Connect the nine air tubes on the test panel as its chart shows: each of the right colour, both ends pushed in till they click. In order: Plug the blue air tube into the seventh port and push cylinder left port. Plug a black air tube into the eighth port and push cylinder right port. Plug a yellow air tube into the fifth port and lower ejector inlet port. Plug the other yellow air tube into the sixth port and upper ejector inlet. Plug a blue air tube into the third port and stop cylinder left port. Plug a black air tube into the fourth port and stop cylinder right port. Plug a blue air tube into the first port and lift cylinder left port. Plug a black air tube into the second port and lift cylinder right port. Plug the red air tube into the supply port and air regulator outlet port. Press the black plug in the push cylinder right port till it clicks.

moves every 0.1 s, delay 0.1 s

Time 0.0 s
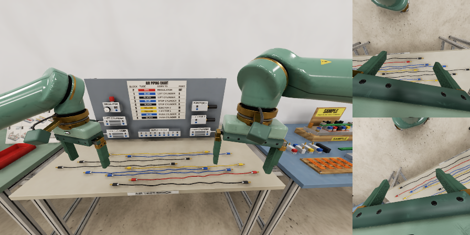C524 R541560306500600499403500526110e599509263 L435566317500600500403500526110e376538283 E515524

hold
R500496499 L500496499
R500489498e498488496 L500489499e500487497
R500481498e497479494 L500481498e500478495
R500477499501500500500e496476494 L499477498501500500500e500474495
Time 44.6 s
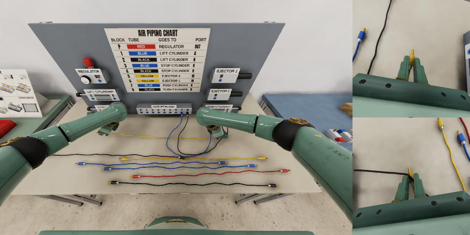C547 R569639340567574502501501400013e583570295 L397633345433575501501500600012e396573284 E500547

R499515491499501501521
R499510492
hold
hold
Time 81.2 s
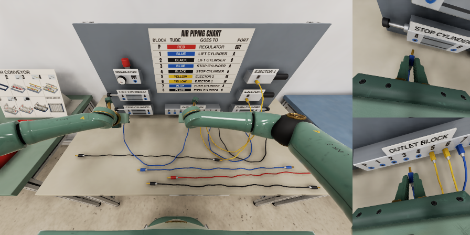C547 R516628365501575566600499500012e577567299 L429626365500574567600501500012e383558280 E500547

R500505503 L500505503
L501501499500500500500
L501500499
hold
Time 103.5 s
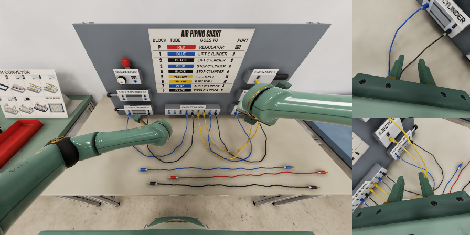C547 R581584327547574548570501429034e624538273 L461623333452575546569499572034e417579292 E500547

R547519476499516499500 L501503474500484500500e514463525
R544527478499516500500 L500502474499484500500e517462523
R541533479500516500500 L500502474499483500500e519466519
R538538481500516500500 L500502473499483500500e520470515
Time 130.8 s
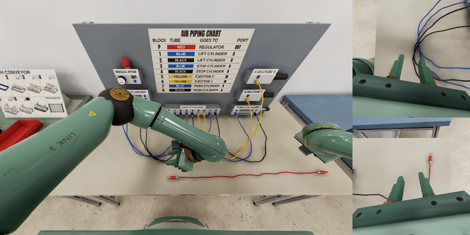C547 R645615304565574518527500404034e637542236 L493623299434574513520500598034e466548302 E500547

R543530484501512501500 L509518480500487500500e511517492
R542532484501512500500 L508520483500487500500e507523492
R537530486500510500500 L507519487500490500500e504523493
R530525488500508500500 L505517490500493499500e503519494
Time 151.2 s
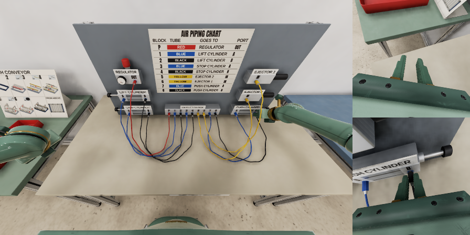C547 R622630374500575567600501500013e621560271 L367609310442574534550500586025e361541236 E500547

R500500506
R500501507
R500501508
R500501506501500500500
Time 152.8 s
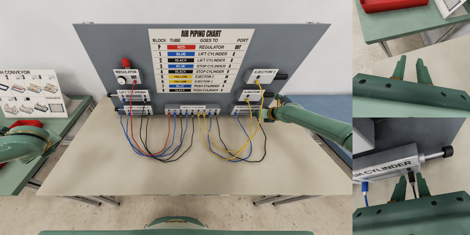C547 R622631374500575567600500500025e621560272 L367609310442574534550500586025e361541236 E500547

R501488489500501500500
R501478479500504500500
R502472469500509500500
R504471463500515500500
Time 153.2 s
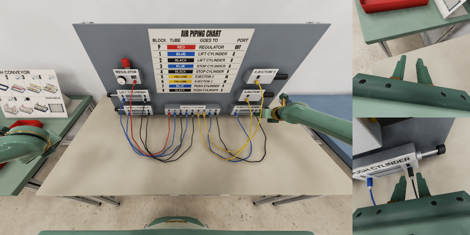C547 R622623366504575566600500493025e627554263 L367609310442574534550500586025e360541236 E500547

R508477458500518500500
R511486455500519500500
R514492452500519501500
R515495452500519501535
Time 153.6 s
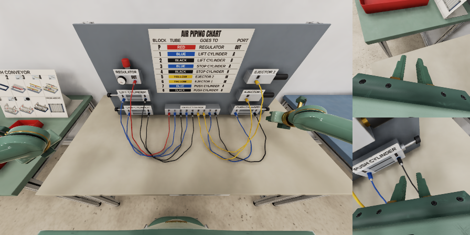C547 R626615348522574563594500467025e634548248 L367609310442574534550500586025e360541236 E500547

R516498452499519500500
R516498452499519500500
R516498452499519500500
R516498452499519500500
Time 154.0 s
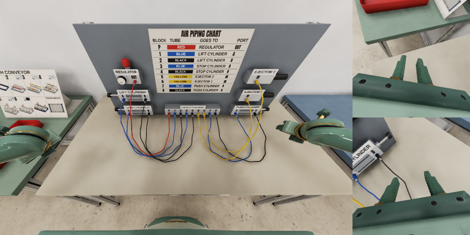C547 R633614327538574555582501442060e637542236 L367609310442574534550500586025e361541236 E500547

R516499452499519500500
R516500452499519500500
R516505454500519500500
R515511457500518500500
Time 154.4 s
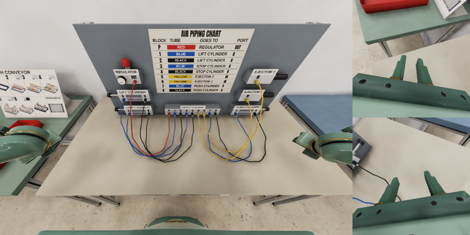C547 R639614307551574543563501422060e638537228 L367609310442574534550500586025e361541236 E500547

R511519468499514500500
R507522481499510500500
R503515491
hold
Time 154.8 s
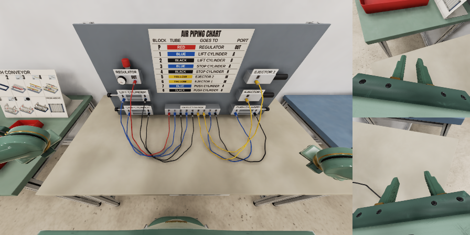C547 R643621298557575534551500414060e638537227 L367609310442574534550500586025e360541236 E500547

R500500498
R500500499
R500500502500500500465
R497499512500496500500 L500500500
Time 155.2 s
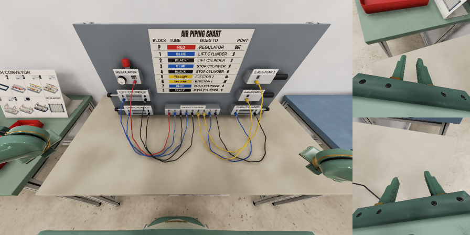C547 R643622298557575534551500414039e638537228 L367609310442574534550500586025e360541236 E500547

R493497522500491500500
R489496532500486500500
R488495538500484500500
R487495541500482500500
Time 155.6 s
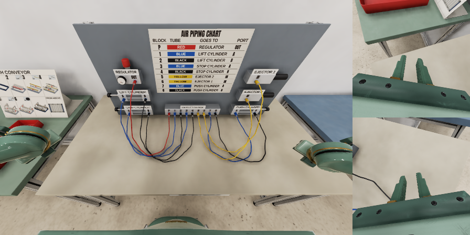C547 R639621310550575543565500424025e638540232 L367609310442574534550500586025e361541236 E500547

R488494541501482499500
R488494541501483499500
R487494541500482500500
R487494542500482500500
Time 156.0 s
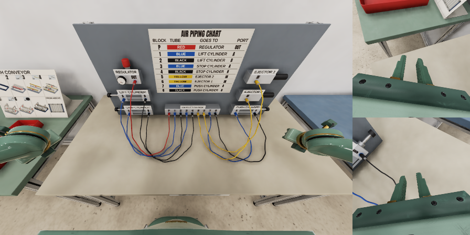C547 R634619328538575555582499443025e637545238 L367609310442574534550500586025e361541236 E500547

R487494542501482500500e496506520
R487494542501482500500
R488493543501482500500
R488496542500482500500
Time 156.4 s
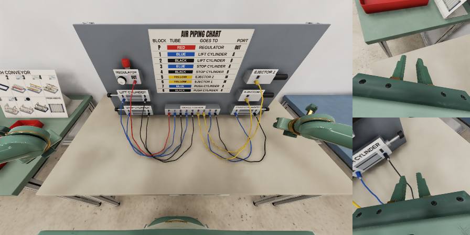C547 R628617346522575563594500467025e635548248 L367609310442574534550500586025e361541236 E500547

R488497542500482500500
R488504540501483500500
R489511537501484500500
R492516528501487500500
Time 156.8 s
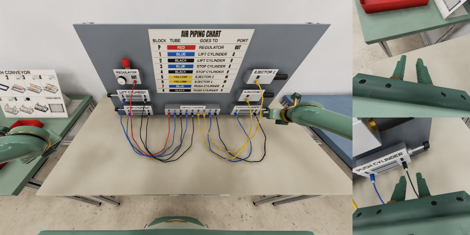C547 R623619364506575566600500491025e629552260 L367609310442574534550500586025e361541236 E500547

R495517519501492500500
R498511508500496500500
R500504502
hold
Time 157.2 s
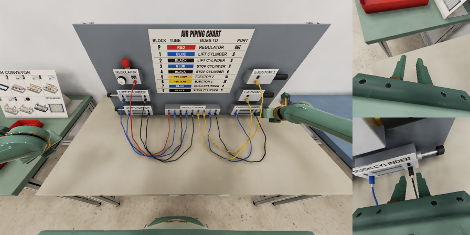C547 R622624369500575567600500499025e626555265 L367609310442574534550500586025e361541236 E500547

hold
R500506504500500500496
R499511509
R499512511
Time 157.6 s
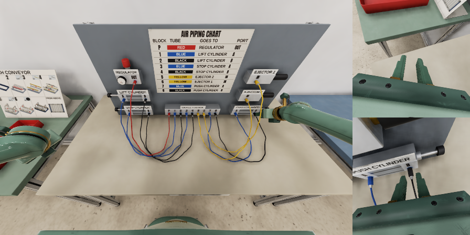C547 R622627371500575567600500500021e624557268 L367609310442574534550500586025e361541236 E500547

R500510511501500500500
R500508508
R499505505
R500502502
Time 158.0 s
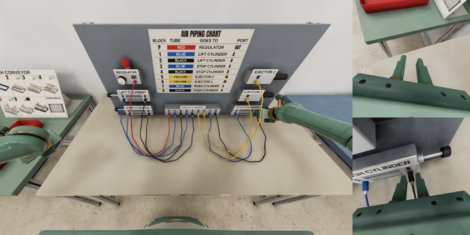C547 R622630374500574567600500500021e621560271 L367609310442574534550500586025e360541236 E500547

hold
R500500500
R500500500500500500479
hold
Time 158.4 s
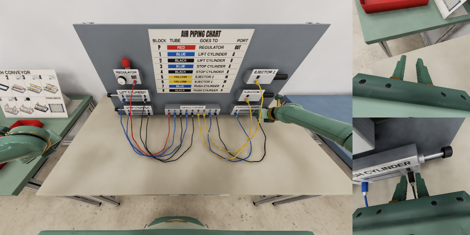C547 R622631375500574567600500500013e621560272 L367609310442574534550500586025e361541236 E500547

hold
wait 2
R500499498
hold
R500499497
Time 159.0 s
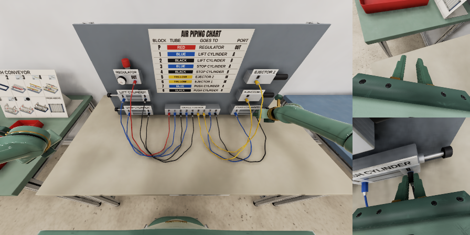C547 R622631374500574567600500500013e621560271 L367609310442574534550500586025e360541236 E500547

hold
hold
R500499497500500500512
hold
hold
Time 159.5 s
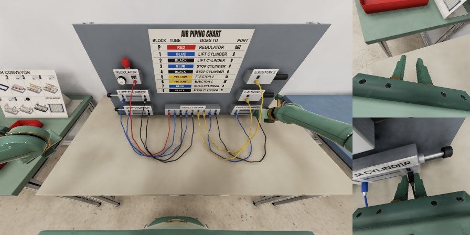C547 R622631374500574567600500500025e621560271 L367609310442574534550500586025e361541236 E500547

R500500500
R500495495500501500500
R500484485500502500500
R501475474499506500500
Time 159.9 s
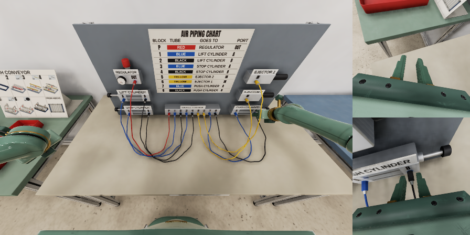C547 R622629372501574567600500499025e624557268 L367609310442574534550500586025e361541236 E500547

R502471466499512500500
R505473461500517500500
R510481456501519500500
R513489453500519500500
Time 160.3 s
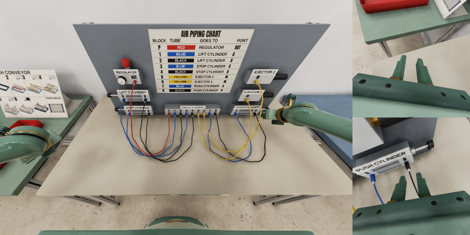C547 R623618357514574566598500480025e632551254 L367609310442574534550500586025e361541236 E500547

R515495452500519501500
R515497453500519501535
R515498452499519500500
R515498452499519500500
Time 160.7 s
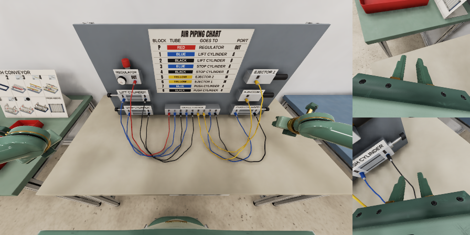C547 R629615337531574560589500454059e636545241 L367609310442574534550500586025e360541236 E500547

R516499452499519500500
R516499453500519500500
R515499453500519500500
R515502453499519500500
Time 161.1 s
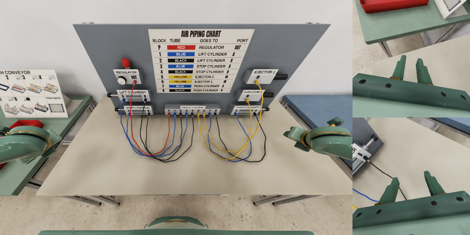C547 R636614317546574549573500431060e638539231 L367609310442574534550500586025e360541236 E500547

R515508455499518501500e501492484
R513516462499516501500e501499490
R510522474499512500500
R506519486499508500500
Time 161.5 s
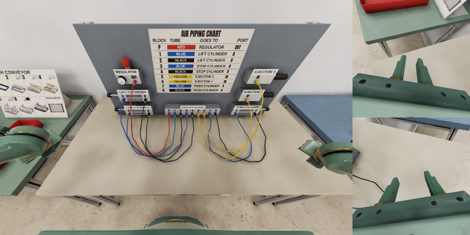C547 R641618300556574537554501416060e638537227 L367609310442574534550500586025e361541236 E500547

R502510494
hold
hold
hold
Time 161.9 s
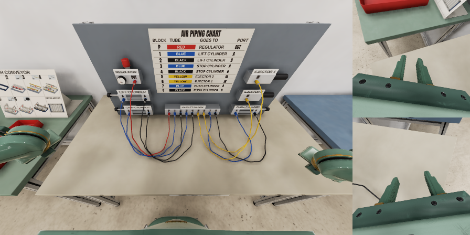C547 R642622297558574533550500413060e638538228 L367609310442574534550500586025e361541236 E500547

hold
hold
hold
hold
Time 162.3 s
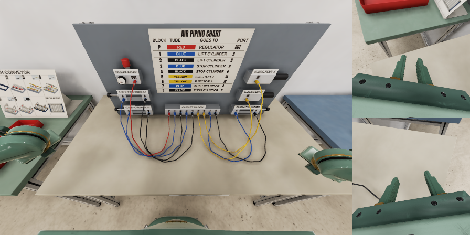C547 R642622297558574533550500413060e638538228 L367609310442574534550500586025e360541236 E500547

hold
hold
hold
hold
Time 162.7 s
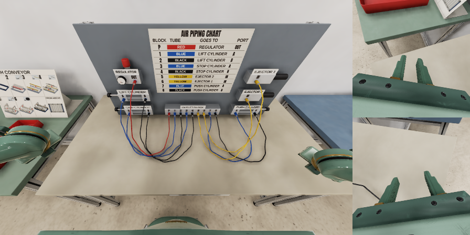C547 R642622297558574533550500413060e638538228 L367609310442574534550500586025e360541236 E500547

done
